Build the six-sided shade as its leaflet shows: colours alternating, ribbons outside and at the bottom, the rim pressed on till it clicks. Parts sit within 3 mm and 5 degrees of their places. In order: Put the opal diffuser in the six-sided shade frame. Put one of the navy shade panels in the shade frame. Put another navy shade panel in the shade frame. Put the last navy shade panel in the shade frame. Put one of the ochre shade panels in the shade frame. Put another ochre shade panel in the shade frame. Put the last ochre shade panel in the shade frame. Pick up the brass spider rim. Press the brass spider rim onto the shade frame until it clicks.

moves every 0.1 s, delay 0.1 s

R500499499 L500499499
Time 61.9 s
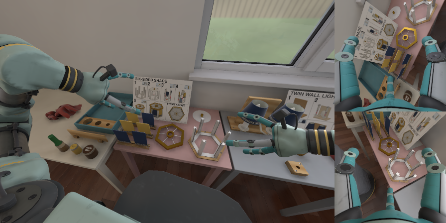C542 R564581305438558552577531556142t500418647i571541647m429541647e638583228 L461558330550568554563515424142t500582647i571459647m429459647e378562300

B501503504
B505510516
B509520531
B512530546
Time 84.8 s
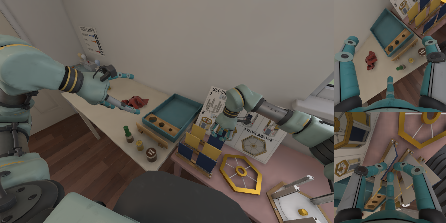C541 R566625336497600496439495421017t500483647i514508647m486508647e611571283 L461563335550568553562515423142t500582647i571459647m429459647e377567306

R501503498t500506500i495497500m505497500
Rt500505500
Ri495498500m505497500
Rt500500499i500500499m506496499
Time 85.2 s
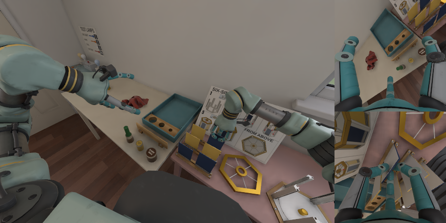C541 R566626336497600496439495421007t500489647i510506647m490506647e611572283 L461563335550568553562515423142t500582647i571459647m429459647e377567306

Rt500503498i497498498m504497498
Rt500516492i482489488m518489487
R500499499t500528482i470482474m529482472
R500497499t500533475i465479463m535478461
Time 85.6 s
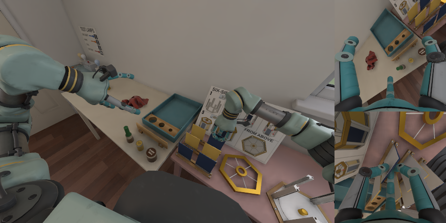C541 R566626336497600496439495421002t500489646i507505645m495505646e611572283 L461563335550568553562515423142t500582647i571459647m429459647e377567306

R500489499t500532476i466479465m534478463
R501479499m534478463
R501463499e499480504
R501448499501500499500
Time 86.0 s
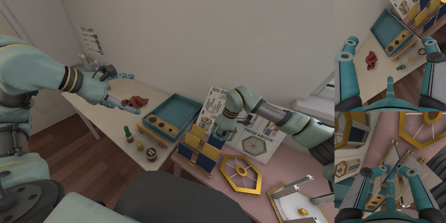C541 R566624336497600496439495421000t500491646i505505644m496505645e611570283 L461563335550568553562515423142t500582647i571459647m429459647e377567306

R501432499
R502422496502502498500
R510420488502511498500
R520425479502521498500
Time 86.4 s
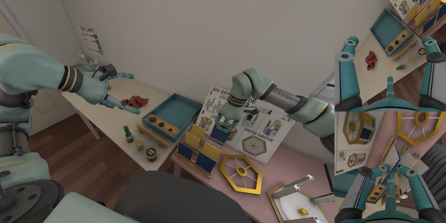C541 R566606336498600497438497421000t500491646i505505644m496505645e611558284 L461563335550568553562515423142t500582647i571459647m429459647e377567306

R532441469502532499500
R541459462501540499500
R545477458500545500500
R547489457500548500500
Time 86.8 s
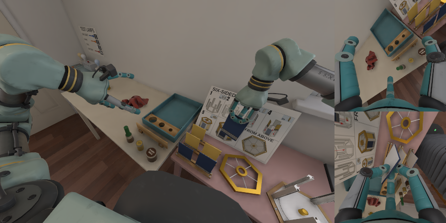C541 R574586329500600500419500442000t500491646i505505644m496505645e618546276 L461563335550568553562515423142t500582647i571459647m429459647e378567306

R547496456500549500500
R548499456500549500500
R548500456499549500500e530506450
R548500456499548500500e528504447
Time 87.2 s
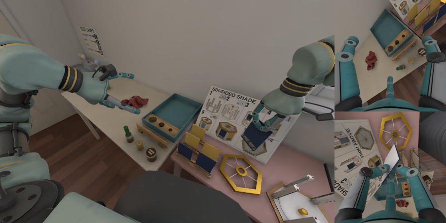C541 R588583316500600501401500490000t500491646i505505644m496505645e629548262 L461563335550568553562515423142t500582647i571459647m429459647e377567306

R548500456499548500500e525504446
R547500456500548500500e522505445
R547500456500549500500e519502443
R546500456500548500500
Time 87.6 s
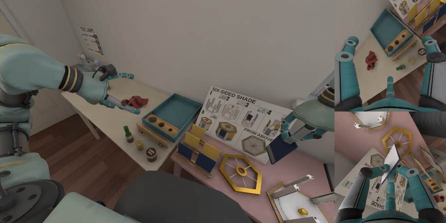C541 R605584301500600501412499547000t500491646i505505644m496505645e638550241 L461563335550568553562515423142t500582647i571459647m429459647e377567306

R544500458500546501500
R541501462500542501500
R534503468499535500500
R526506475499527500500
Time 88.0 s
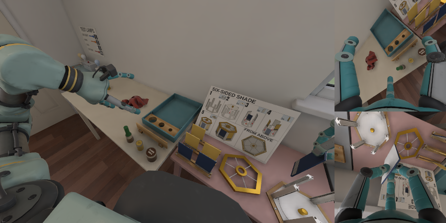C541 R617584290499600501440499580000t500491646i505505644m496505645e641551228 L461563335550568553562515423142t500582647i571459647m429459647e377567306

R516509484499517500500
R508512491500509500500
R503511496
R500509498
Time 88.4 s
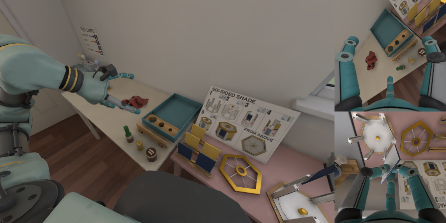C541 R624583286499600501461499592000t500491646i505505644m496505645e643549222 L460558337550568554562515423142t500582647i571459647m429459647e377562308

R499506499
R499505499
hold
hold
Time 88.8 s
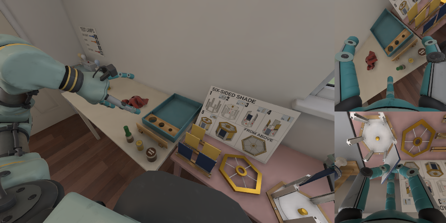C541 R624590283499600501462499592000t500491646i505505644m496505645e642555219 L461563335550568553562515423142t500582647i571459647m429459647e377567307

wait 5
R499499500
hold
hold
R499499499
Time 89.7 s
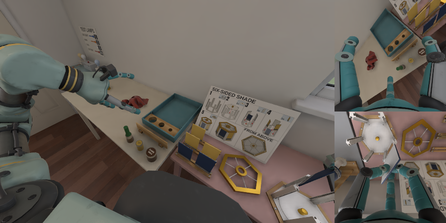C541 R624591284499600501462499592000t500491646i505505644m496505645e642555219 L461563335550568553562515423142t500582647i571459647m429459647e377567307

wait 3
R500500500
R500501501
R500503501
R499504500
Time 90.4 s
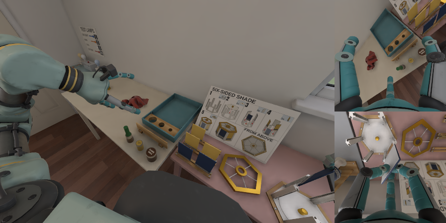C541 R624591284499600501462499592000t500491646i505505644m496505645e642556219 L461563335550568553562515423142t500582647i571459647m429459647e377567307

R499504499
R499505499
R500505499
R500505499
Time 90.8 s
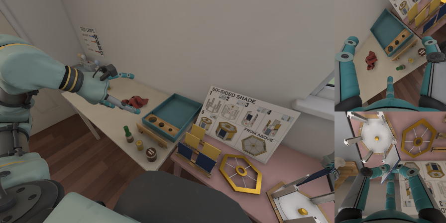C541 R624593284499600501462499592000t500491646i505505644m496505645e642556219 L461563335550568553562515423142t500582647i571459647m429459647e377567307

hold
hold
hold
hold
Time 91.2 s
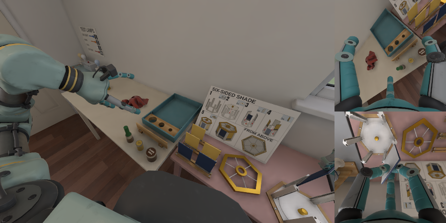C541 R624594284499600501462499592000t500491646i505505644m496505645e642557219 L461563335550568553562515423142t500582647i571459647m429459647e377567307

R499507499
R499518499
R499533499
R500545499
R500554499
